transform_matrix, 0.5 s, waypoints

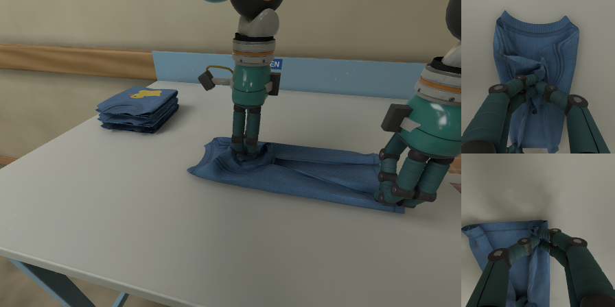R 468 -152 826, 0 0 -100, -100 -1 0, 0, tips 0 -6 143, 12 7 145, -12 7 145. L 516 71 841, 0 0 -100, 100 1 0, 0, tips 0 5 143, 12 -8 145, -12 -7 145. Base. Head 14 35. Camera 193 22 1055, 79 20 -58, 25 -97 0
right matrix: 0.015 -1.000 0.000 0.468 -1.000 -0.015 -0.005 -0.152 0.005 0.000 -1.000 0.826; gripper: 0.000; thumb: 0.000 -0.006 0.143; index: 0.012 0.007 0.145; middle: -0.012 0.007 0.145
left matrix: -0.008 1.000 0.001 0.516 1.000 0.008 -0.002 0.071 -0.002 0.001 -1.000 0.841; gripper: 0.000; thumb: 0.000 0.005 0.143; index: 0.012 -0.008 0.145; middle: -0.012 -0.007 0.145
base: 0.000 0.000 0.000
head: 0.251 0.619

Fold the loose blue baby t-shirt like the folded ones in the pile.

right matrix: 0.015 -1.000 0.000 0.474 -1.000 -0.015 -0.005 -0.152 0.005 0.000 -1.000 0.824; gripper: 0.011; thumb: 0.000 -0.017 0.146; index: 0.012 0.016 0.147; middle: -0.012 0.016 0.147
left matrix: -0.008 1.000 0.002 0.532 1.000 0.008 -0.001 0.072 -0.001 0.002 -1.000 0.839; gripper: 0.010; thumb: 0.000 0.016 0.146; index: 0.012 -0.016 0.146; middle: -0.012 -0.016 0.147
